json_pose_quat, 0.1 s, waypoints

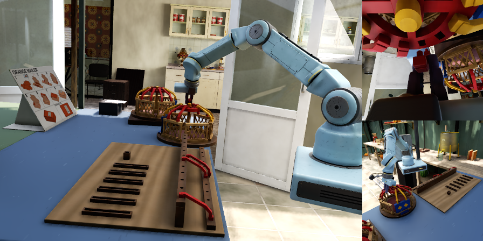R 685 -315 167, 16 -34 -93, 90 43 0, 9. Base. Camera 188 1093 393, 35 -91 -21, -93 -37 7
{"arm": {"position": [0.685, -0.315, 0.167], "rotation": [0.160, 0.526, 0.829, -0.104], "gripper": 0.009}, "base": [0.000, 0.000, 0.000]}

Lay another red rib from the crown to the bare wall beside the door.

{"arm": {"position": [0.690, -0.322, 0.156], "gripper": 0.000}, "base": [0.000, 0.000, -0.001]}
